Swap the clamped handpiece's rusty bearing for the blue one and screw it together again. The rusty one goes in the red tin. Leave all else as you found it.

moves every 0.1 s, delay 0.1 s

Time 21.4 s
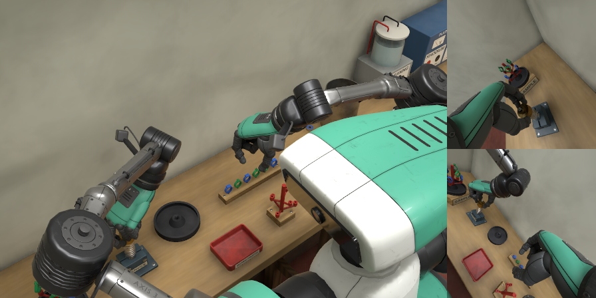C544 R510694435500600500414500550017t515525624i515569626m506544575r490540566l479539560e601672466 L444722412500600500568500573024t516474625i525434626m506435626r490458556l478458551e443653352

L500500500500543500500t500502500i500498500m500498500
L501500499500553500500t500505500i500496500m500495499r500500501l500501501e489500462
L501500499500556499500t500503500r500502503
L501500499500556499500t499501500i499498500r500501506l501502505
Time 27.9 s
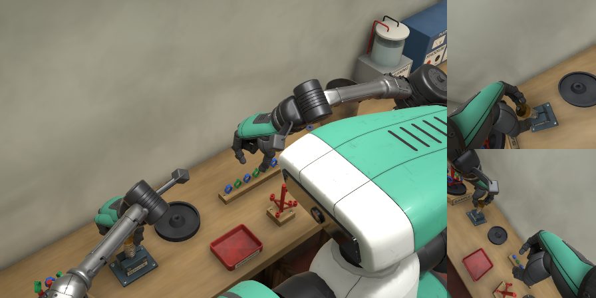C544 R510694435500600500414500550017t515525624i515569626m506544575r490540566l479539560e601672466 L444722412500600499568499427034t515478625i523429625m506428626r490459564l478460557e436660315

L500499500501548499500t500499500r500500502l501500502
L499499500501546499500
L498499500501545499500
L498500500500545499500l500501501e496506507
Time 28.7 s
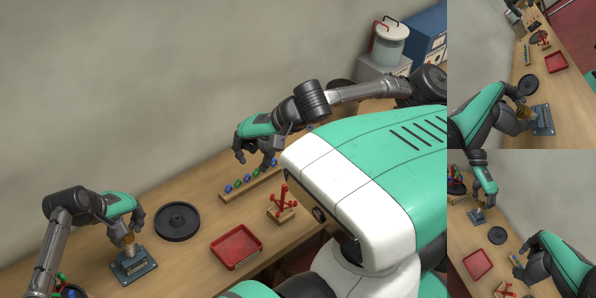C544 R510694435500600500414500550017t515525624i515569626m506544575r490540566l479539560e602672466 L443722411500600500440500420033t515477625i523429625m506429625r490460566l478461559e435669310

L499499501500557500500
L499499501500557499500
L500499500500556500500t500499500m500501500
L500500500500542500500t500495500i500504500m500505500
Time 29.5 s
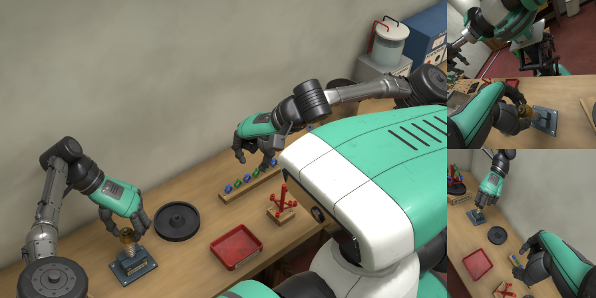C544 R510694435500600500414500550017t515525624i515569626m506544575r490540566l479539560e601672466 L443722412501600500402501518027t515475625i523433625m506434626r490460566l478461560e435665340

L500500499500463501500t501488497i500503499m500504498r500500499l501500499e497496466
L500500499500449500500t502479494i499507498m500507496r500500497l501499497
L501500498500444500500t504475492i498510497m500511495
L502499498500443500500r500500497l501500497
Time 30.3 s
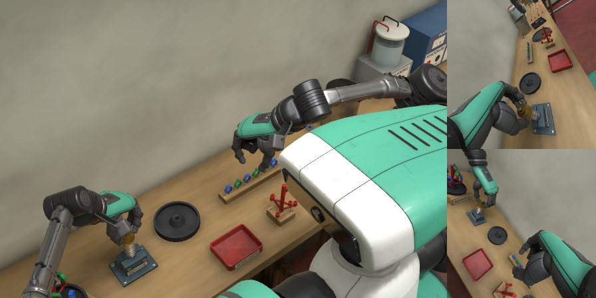C544 R510694435500600500414500550017t515525624i515569626m506544575r490540566l479539560e601672466 L443722412499600499460499408023t513472624i523434625m505435625r490460561l479460555e436664309

L504500499501456500500r500499497l500499498
L504500499500457500500
L504500499500456500500
L504500500500454500500r500499498l500499498e501480518
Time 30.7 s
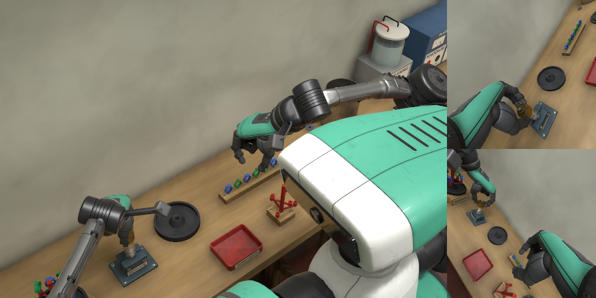C544 R510694435500600500414500550017t515525624i515569626m506544575r490540566l479539560e601672466 L443722412500600500523500403023t513472624i523434625m505435625r490459558l478460553e438663304

L503500500500452500500e501475529
L503500500499449500500
L502500500499445501500t507478493r499499499l500499500
L502500500499443501500
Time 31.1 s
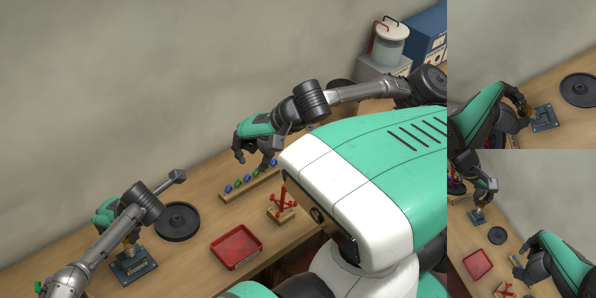C544 R510694435500600500414500550017t515525624i515569626m506544575r490540566l479539560e601672466 L443722412501600500581499442022t515471624i523433625m505435625r490458556l478459551e439652315

L501500501500443501500e506490558
L501500501500443501500e502505554
L500499502500443501500
L500499502499443501500t502478492i499513496e508506545
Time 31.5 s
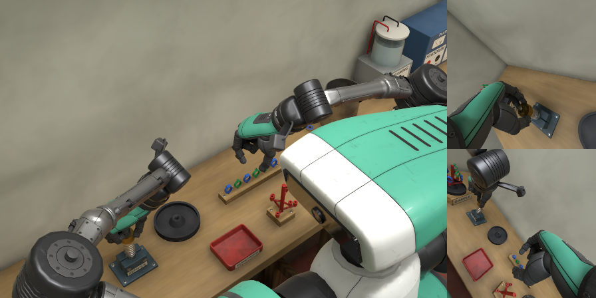C544 R510694435500600500414500550017t515525624i515569626m506544575r490540566l479539560e601672466 L444722412500600501598500521022t517472624i523433625m505436625r489458556l478458551e442646338

L499499502499447500500e500521534
L499499502500466500500
Le498509507
hold
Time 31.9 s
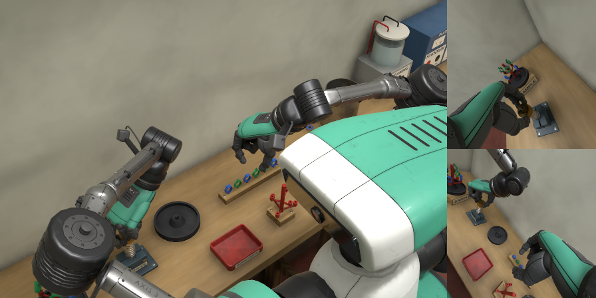C544 R510694435500600500414500550017t515525624i515569626m506544575r490540566l479539560e601672466 L444722412500600500568500573022t515472624i524434625m505436625r489458556l478458551e443652352

hold
Lt503483495i498509498m501507497
Lt501494499i499503499m500503499
Lt500501500i500499500m499500500
L499499501500504500500t500501500m499499500
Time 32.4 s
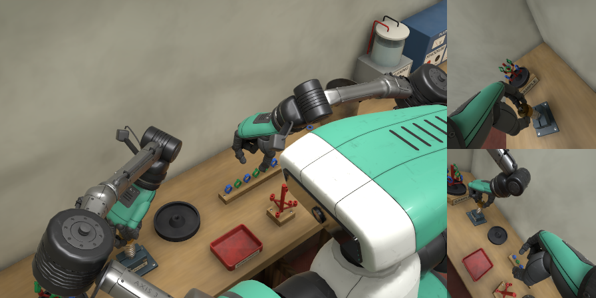C544 R510694435500600500414500550017t515525624i515569626m506544575r490540566l479539560e601672466 L444722412500600500568500573023t515473624i524433625m506435625r489458556l478458551e443652352

L499499500500521500500t500501500i500498500m500498500
L500500500500538500500t500502500i500498500m501498500
L501500499500547500500t500503500i500497500m500497500e491499468
L501500499500550500500i500499500
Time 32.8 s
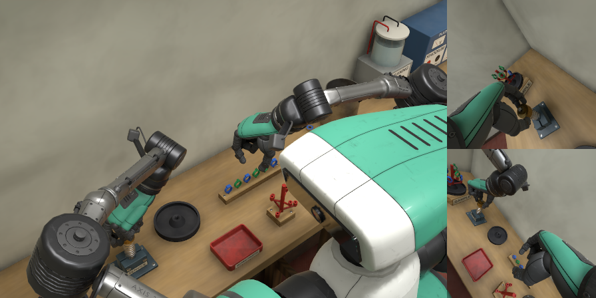C544 R510694436500600500414500550017t515525624i515569626m506544575r490540566l479539560e601672466 L444722412500600500586500551028t515475624i524431625m505433626r489458556l478458551e442651347

L501500499500550500500
L501500499500550500500m501498500r500500503l501502503
L501499499500550499500r500501504l500501503e491520447
L501500499500550499500i500499500r500502507l500501504
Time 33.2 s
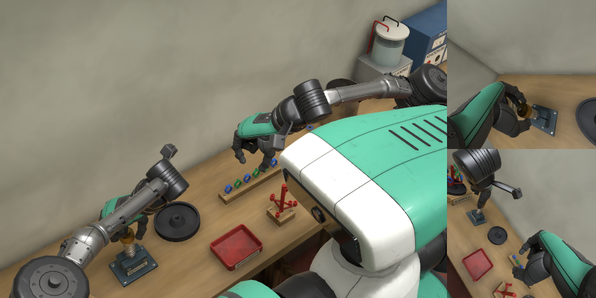C544 R510694435500600500414500550017t515525624i515569626m506544575r490540566l479539560e601672466 L444722412500600500598500480032t515477624i524430625m505430626r489458557l478458552e438653330

L501500500501550500500
L501499500501549500500r500501504
L500499500500548499500l500500502
L499500500500548499500
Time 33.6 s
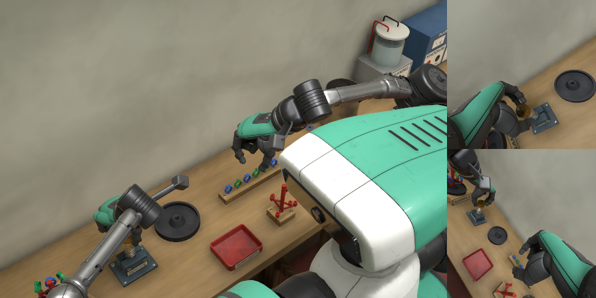C544 R510694435500600500414500550017t515525624i515569626m506544575r490540566l479539560e601672466 L444722412499600500559500419034t515477624i524429625m506429626r490460564l478459556e436663310

L499500500501547499500e501516487
L498499500501546499500r500500501l501500501
L498500500500545499500
L499499500500545499500
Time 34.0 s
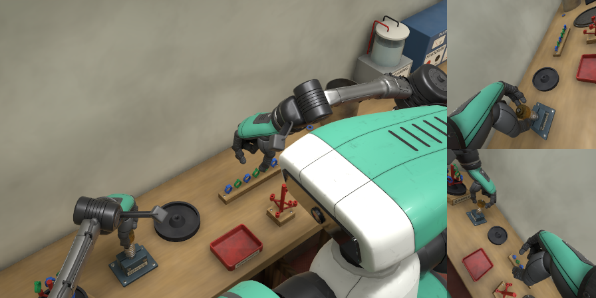C544 R510694435500600500414500550017t515525624i515569626m506544575r490540566l479539560e601672466 L444722412499600500494500400034t515478624i524429625m506429626r490460565l478459557e437669304

L500499500500535499500t500495500i500505500m501506499r500500501l501501502
L500499501501518500500
L500500500t500495500i500505500m500506500
L500500499500500500500t500500499i500505500m500502500
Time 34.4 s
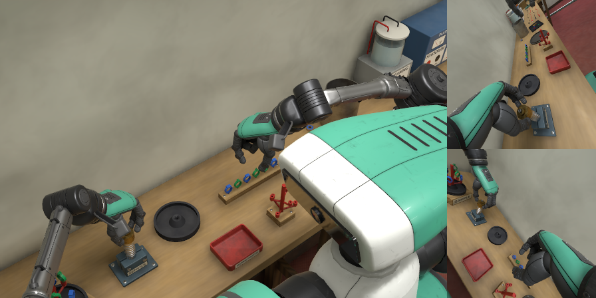C544 R510694435500600500414500550017t515525624i515569626m506544575r490540566l479539560e601672466 L443722412500600500448500415027t515475625i524433625m507433625r490460566l479460559e435668310

Lt500501500i500505500m499500500
Li500505500m500500499
L500500500500489500500t500494499i499501499m500503499
L500500499500471500500t501488497i499504498m500506498r500500497l500500498e504503484
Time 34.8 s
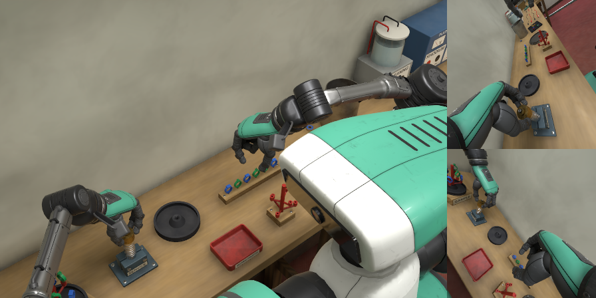C544 R510694435500600500414500550017t515525624i515569626m506544575r490540566l479539560e601672466 L443722412500600500448500415026t515476625i524437626m506433625r490460566l479460559e435668310

L500500499500459500500t501491498i499503499m500505499
L501499499500455500500t501491498i499505498m500506498r500500497l501500497
L502499500500454500500t502490498i499507498m500508497r500500497e502497497
L501500500500453500500t502489498m500509497r500500497l501500498
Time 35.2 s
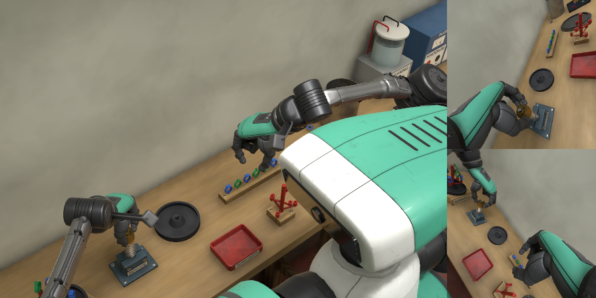C544 R510694435500600500414500550017t515525624i515569626m506544575r490540566l479539560e601672466 L443722412500600500497500400024t514473624i524436625m506433626r490460564l479460557e437668304

L501499499500452500500t503486497i498508498m500510497r500500497l500500498
L501499498499451500500t504485496m499511496r500500497l500500498e498477529
L501500499499450501500i498509497l500500498
L501500499499449501500i498510497r500499497l500499498
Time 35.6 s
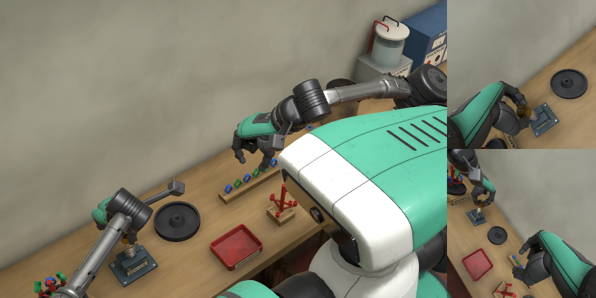C544 R510694435500600500414500550017t515525624i515569626m506544575r490540566l479539560e601672466 L443721412501600500562500422023t515472624i524436626m506433626r490460560l479460554e437662310

L500499498499449501500t501486496l500499498e504476552
L500499498499449500500
L501499498499449500500
L501498498499450500500r500499499l500499499
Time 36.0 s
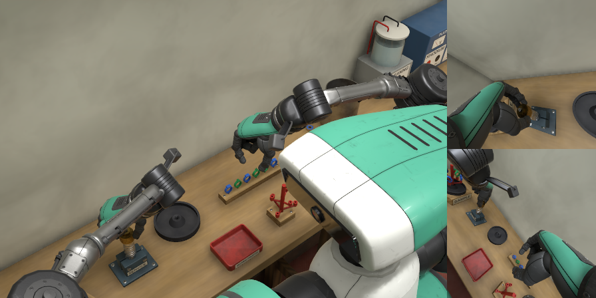C544 R510694436500600500414500550017t515525624i515569626m506544575r490540566l479539560e601672466 L443721412500600501599500484022t517473624i524436625m506434625r490460558l478459552e438652330

L501498499499450500500e510498544
L501498499499449500500
L501498499499454500500t499485496r500498499e506507529
L501499499499473500500
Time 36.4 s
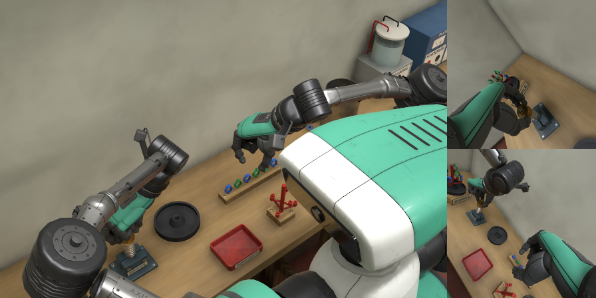C544 R510694435500600500414500550017t515525624i515569626m506544575r490540566l479539560e601672466 L443721412500600501583500555022t517473624i524436625m505435625r490459557l478458551e442650348

L501500499499491500500
hold
hold
L501493500
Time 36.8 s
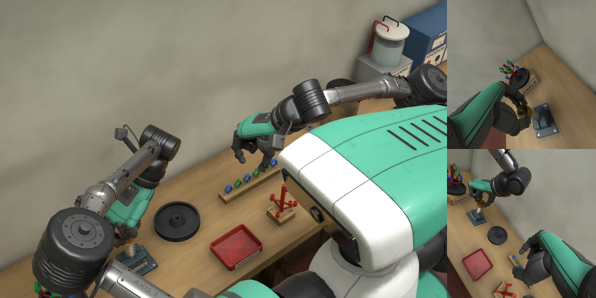C544 R510694435500600500414500550017t515525624i515569626m506544575r490540566l479539560e601672466 L443721412500600500568501574022t516473624i524436625m505435625r490457556l478458551e443652352

L501486500
L501479500
L501475499
L498473495500503500500
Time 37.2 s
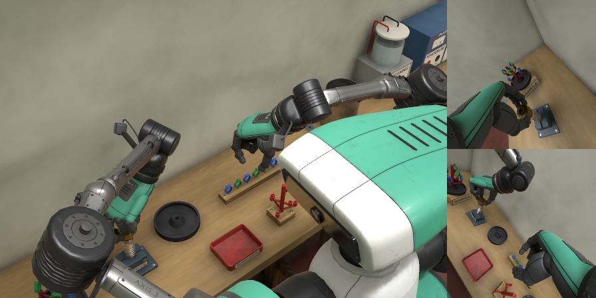C544 R510694435500600500414500550017t515525624i515569626m506544575r490540566l479539560e601672466 L444716412500600500568500573022t516473624i524437625m505435625r490457556l478458551e444650351

L494474491500506500500t499484496i499508498m501509497e503485484
L489480484500511500500e499488474
L486487479500516500500e494495465
L484491476500518500500
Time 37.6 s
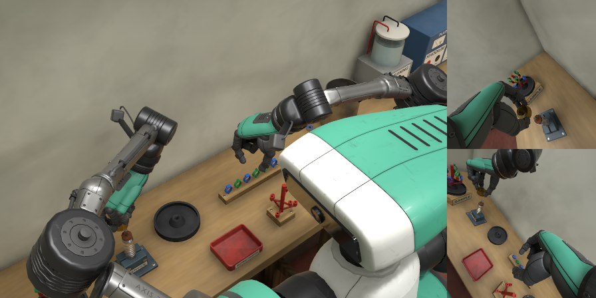C544 R510694435500600500414500550017t515525624i515569626m506544575r490540566l479539560e601672466 L441706409500600500574500567023t514474624i524437625m506435625r490457556l478458551e444644344

R498500499 L484491475500518500500e496498458
R488502495 L484491475500518500500e501495457
R476506490 L484491476500518500500e501500456
R463509485 L483491476500518500500
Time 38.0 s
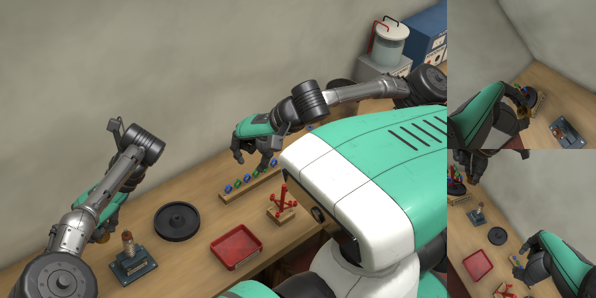C544 R508695435500600500414500550017t515525624i515569626m506544575r490540566l479539560e599672466 L434702398500600500589500545023t513474624i524438625m507435625r490457556l478458551e442644326

R454511483501500501500 L483492475499518500500t503484496i499506498
R451511481 L483492475499518500500
R451511481 L484491476500519500500
R452512481500500502500 L485490476500519500500
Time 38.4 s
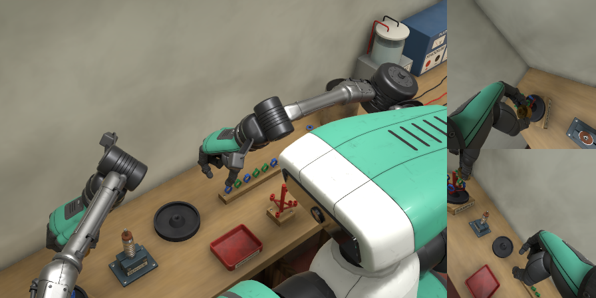C544 R490699428500600501414500550017t515525624i515569626m506544575r490540566l479539560e579671465 L427699388500600500598500519023t514474624i524438625m507435625r490457556l478458551e441651307

R452512480 L485490476500518501500
R451512481501500502500 L484491476500518501500
R451512481 L483491476500518500500
R451512481 L483491476499518500500
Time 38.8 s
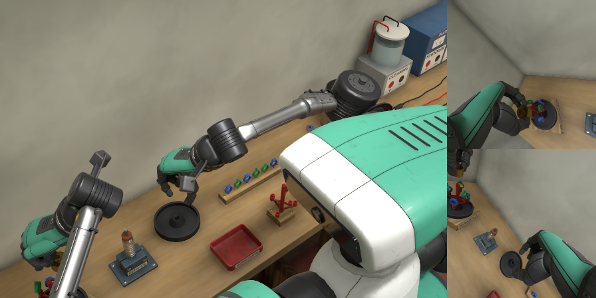C544 R469704420499600501413498550017t515525624i515569626m506544575r490540566l479539560e560671458 L420695377500600500600500492023t515474624i524438625m507435625r490457556l478458551e442669292

R452512481500500502500 L484491477499518501500
R457514483 L485491478499517501500
R464516486e474497475 L487492480500515500500
R478521492e486497485 L493495488500509500500
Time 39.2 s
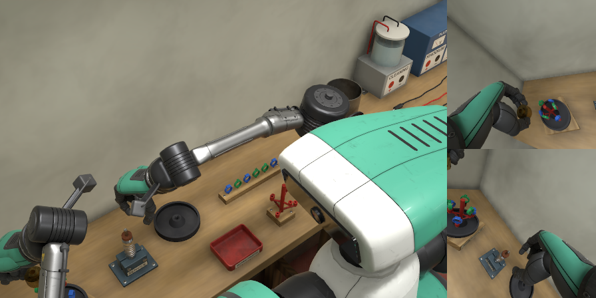C544 R449710412498600502413497550017t515525624i515569626m506544575r490540566l479539560e543672447 L413691367500600500594500467023t515474624i524438625m507435625r490457556l478458551e444687286

R492522498e494504495 L498498496
R500514501
R501505501500500501500
hold
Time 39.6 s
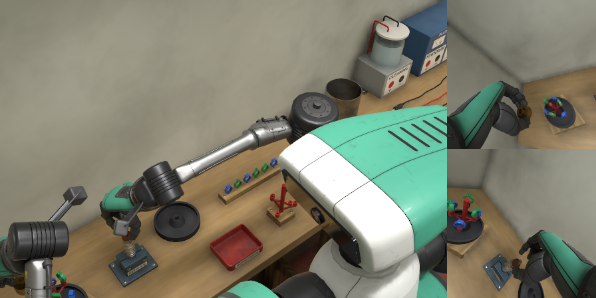C544 R443718410497600502414497550017t515525624i515569626m506544575r490540566l479539560e540673443 L411690364500600500591500459023t515474624i524438625m507435625r490457556l478458551e445692285

hold
hold
Lt503483496m499510496
hold
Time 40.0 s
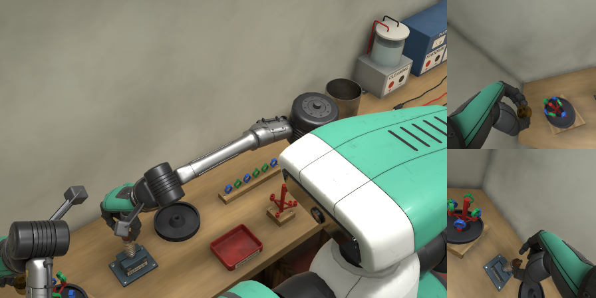C544 R443718410497600502414496550017t515525624i515569626m506544575r490540566l479539560e540673443 L411690364500600500591500459023t515474624i524438625m507435625r490457556l478458551e445692285

hold
hold
hold
R502505502
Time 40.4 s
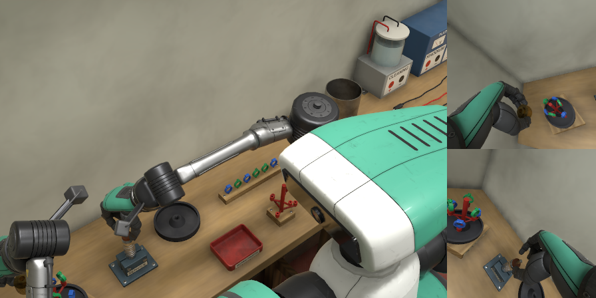C544 R443718410497600502414496550017t515525624i515569626m506544575r490540566l479539560e540673443 L411690364500600500591500459022t516474625i525437625m506435625r490457556l478458551e445692285

R504511504 Lt500484495m500509496
R503513503
R501511501
hold
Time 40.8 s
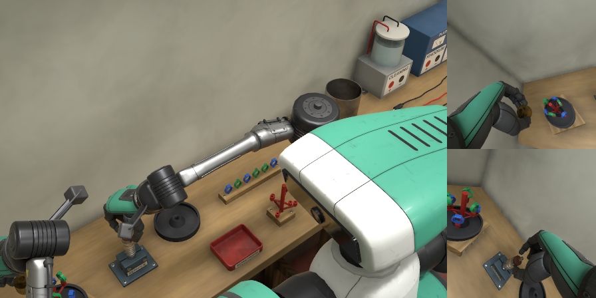C544 R444722411497600502414496550017t515525624i515569626m506544575r490540566l479539560e540674444 L411690364500600500591500459022t516474624i524437625m506435625r490457556l478458551e445692285

hold
hold
R501500500
hold
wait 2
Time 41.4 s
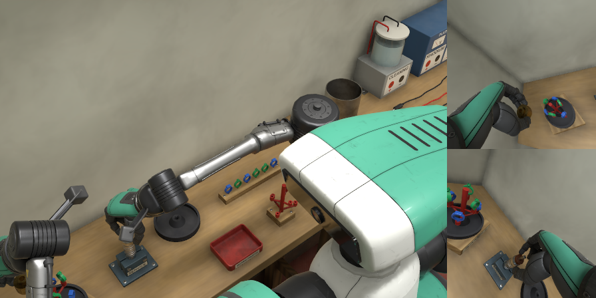C544 R444724411497600502414496550017t515525624i515569626m506544575r490540566l479539560e541675444 L411690364500600500591500459022t516474624i524437625m506435625r490457556l478458551e445692285

hold
R500500499t500503500i499496500
Rt500505500i500494500
R500500500t500505500i500494500
Rt500504500i501493500
Rt500504500i500499499 Lt499484496
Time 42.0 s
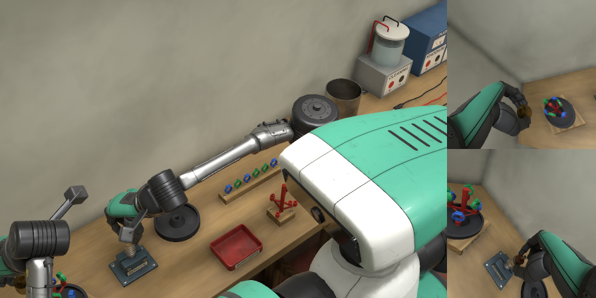C544 R444724411497600502414496550010t515529624i515565626m506543574r490540566l479539560e540675444 L411690364500600500591500459022t516474624i524437625m506435625r490457556l478458551e445692285

Rt500504500
Rt500503499i501492498r500500499l500500499
Rt501508497i502485496m500500497r500500497l500500498
Rt501514495i503479494l500500497
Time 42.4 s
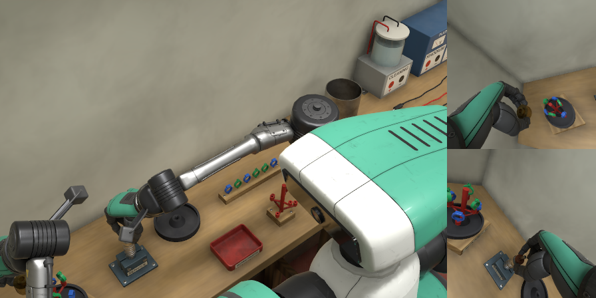C544 R444724411497600502414496550008t515531624i515564626m506544574r490540566l479539559e540675444 L411690364500600500591500459022t515474624i524437625m506435625r490457556l478458551e445692285

Rt501516495m500500497r500500497
Rm500500497r500500497l501500497
Rm500500497r500500497
Rm500500497r500500497l501501498
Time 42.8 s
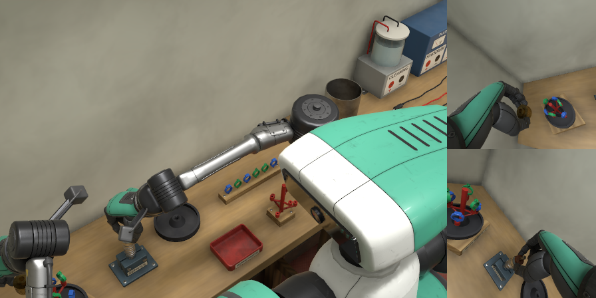C544 R444724411497600502414496550006t515532624i515562626m506544570r490540562l479539556e540675444 L411690364500600500591500459022t515474624i524437625m506435625r490457556l478458551e445692286

Rm500500497r500500497l500500498
hold
Rt502519493i504478491m500500497r500501498l500500498
Rt503530487i506468484m500500497
Rt504533485i507465482r499501498
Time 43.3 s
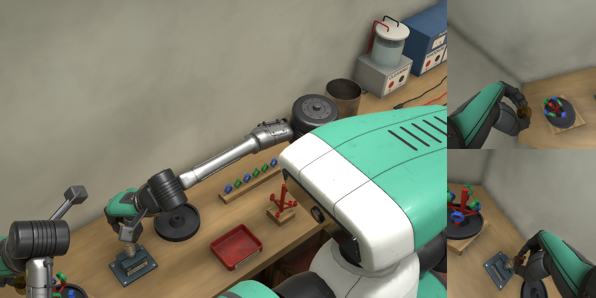C544 R444724411497600502414496550006t515532624i515562626m506544566r491540558l479540553e540675444 L411690364500600500591500459022t515474624i524437625m506435625r490457556l478458551e445692285

R501499499m500501498r499501499l500501499
R501498499r499501499
R501497499i507465482l500501499
R501496499m500500499r500501499l500501499
R501494499
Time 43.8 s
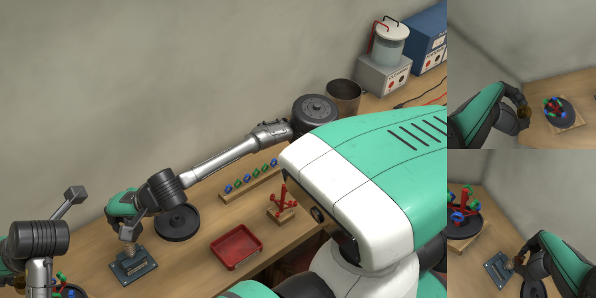C544 R444723411497600502414496550005t515533624i515561625m506545563r490542557l478541552e540675444 L411691364500600500591500459022t515474624i524437625m506435625r490457556l478458551e445692286

R501493499
R501492499 Lt502484496m500510496
R501492499
R501492499
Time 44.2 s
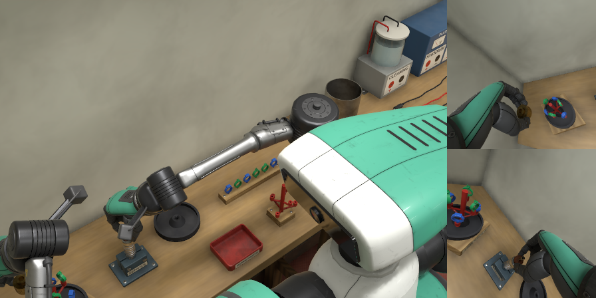C544 R444722411497600502414496550005t515532624i515561625m506545563r490542556l478542551e540674444 L410690364500600500591500459023t515474624i524437625m506435625r490457556l478458551e445692286

R501492499
R501492499
R501490499
R501490499
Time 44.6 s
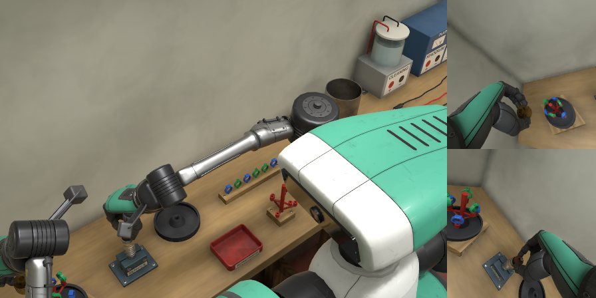C544 R444721411497600502414496550005t515532624i515561625m506545563r490542556l478542551e540673444 L410690364500600500591500459023t515474624i524437625m506435625r490457556l478458551e445692286

R501491499
hold
hold
hold
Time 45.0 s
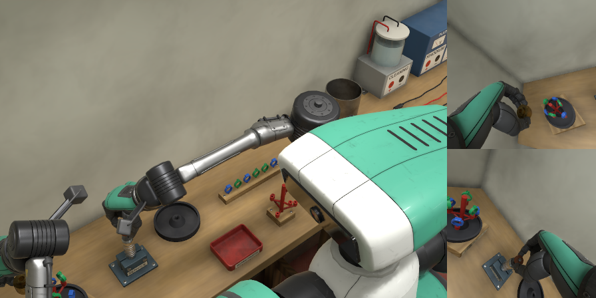C544 R444719411497600502414496550006t515532624i515561625m506545563r490542556l478542551e540673444 L410690364500600500591500459023t515474624i524437625m506435625r490457556l478458551e445692286

R501495499t503531485i506467483r500501499
R501493499t503530486i506468484
R501491499
R502491499t504529487i505469485
R502492500
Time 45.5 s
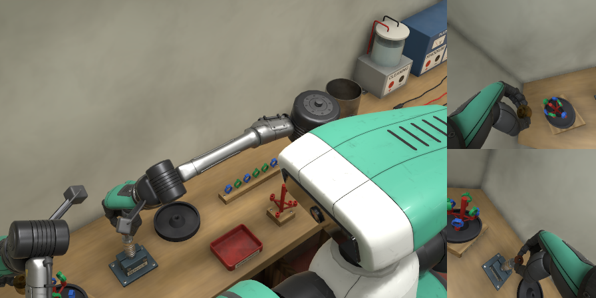C544 R444718411497600502414496550005t513532624i517561626m506545563r490543556l478542551e540672444 L411690364500600500591500459023t515474624i524437625m506435625r490457556l478458551e445692285

R501496501t506528488i505470485
R500497501
R500497500
R501497500
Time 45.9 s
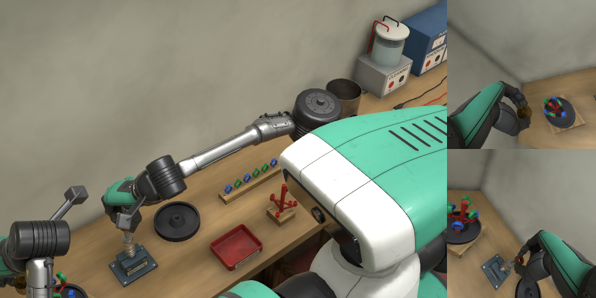C544 R444715411497600502414496550006t514532624i516561625m506545563r490543555l478542551e541671444 L411690364500600500591500459023t515474624i524437625m506435625r490457556l478458551e445692285

hold
Ri505471486
R500500500
R500498500500501500500t504526490i505473488
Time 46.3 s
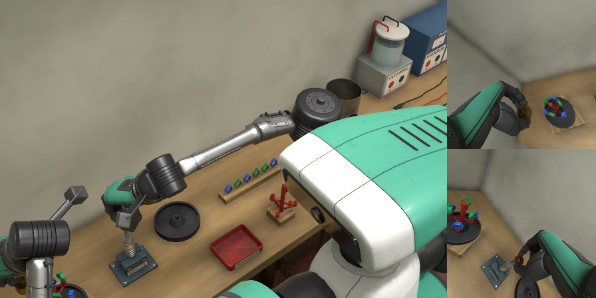C544 R444714411497600502414496550006t515532624i516561625m506545563r490543555l478542551e541670444 L411690364500600500591500459023t515474624i524437625m506435625r490457556l478458551e445692285

R501488500500507500500t504522492i503476490
R505479500500513500500t503520493i503479492
R515484502500517500500t502518494i503481493
R525495505499519500500t502517495i503482494 Lt500483495
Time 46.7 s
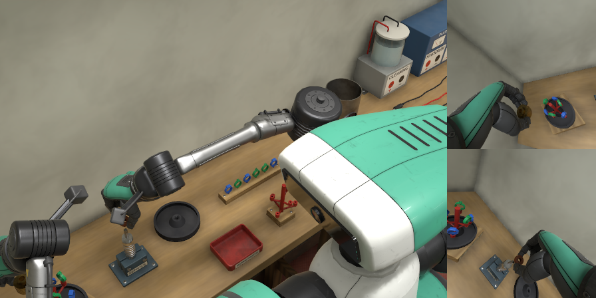C544 R445710411497600502419496558006t516532624i516561625m506545563r490543555l478542551e540668442 L411690364500600500591500459023t515474624i524437625m506435625r490457556l478458551e445692286

R532504507499520499500t502516495i503483494
R536508508499520499500t502515495i503484494
R537510508500519499500i502485495
R537510508500519499500t501514496
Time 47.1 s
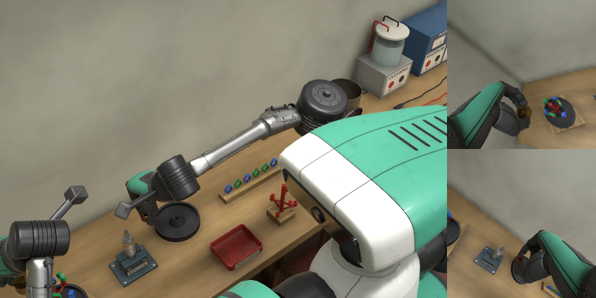C544 R458710414497600502439497579007t516531624i516561626m506545562r490543555l478542551e543666445 L411690364500600500591500459022t515474624i524437625m506435625r490457556l478458551e445692286

R537510508499520499500e511491507
R537510508499520499500e514479505
R537510508499520499500i502486495e513475501 Le500500500
R537509507499520499500e514474500
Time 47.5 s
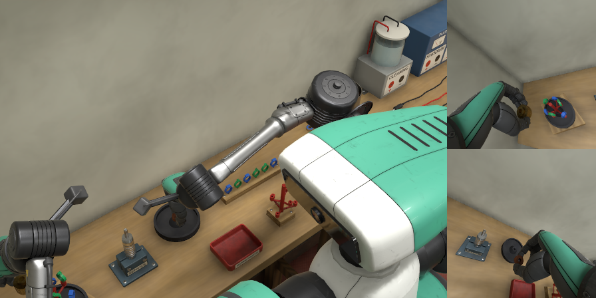C544 R473714417498600501463498593007t516531624i515561626m506545562r490543555l478542551e549662448 L411690364500600500591500459022t515474624i524437625m506435625r490457556l478458551e445692286

R537510508499520498500e513479500
R537510508499519498500e512484501 Le501497497
R536510508499519499500e512488502
R535512507499519499500e510492502
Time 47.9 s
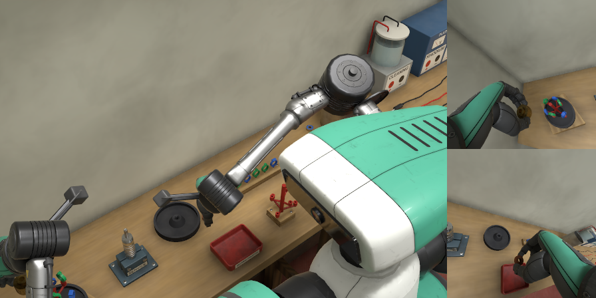C544 R489719420499600501491499600007t516531624i515561625m506545562r490543555l478542551e555653449 L411690364500600500591500459022t515474624i524437625m506435625r490457556l478458551e445691285

R529520506499516499500
R520527504499511499500
R510530502
R503529501
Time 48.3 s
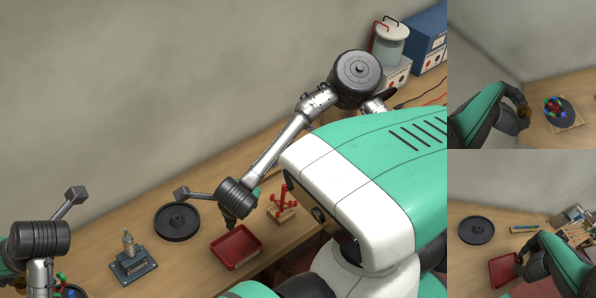C544 R501726423499600500514500599007t516531624i515561625m506545562r490543555l478542551e558653451 L411690364500600500591500459022t515474624i524437625m506435625r490457556l478458551e446691285

R501518500
hold
hold
hold
